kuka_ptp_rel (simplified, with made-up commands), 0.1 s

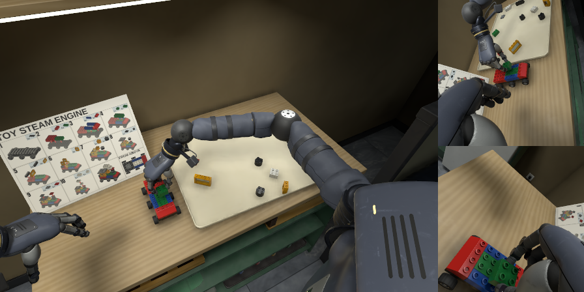R joints 86 46 -89 81 104 -55 -28, 618 -193 89, -1 0 -100, 53 85 -1, 14, tips 16 26 124, 17 66 125, 7 44 63, -10 42 57, -22 41 51. L joints 87 23 -53 56 101 -100 -57, 614 131 254, 0 0 -100, 8 100 0, 96, tips 15 12 123, 21 -106 124, 4 -106 125, -13 -107 122, -28 -104 102. Torso joints 634. Base. Camera 216 192 818, 32 -63 -71, -89 -46 2

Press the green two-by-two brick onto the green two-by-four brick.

R: PTP_REL {A1 -0.28, A2 -0.68, A3 0.06, A4 -0.98, A5 -0.07, A6 0.19, A7 -0.07}
R: GRIP(0.4)
L: PTP_REL {A1 0.01, A2 -0.07, A3 -0.02, A4 -0.19, A5 -0.02, A6 -0.01, A7 -0.12}
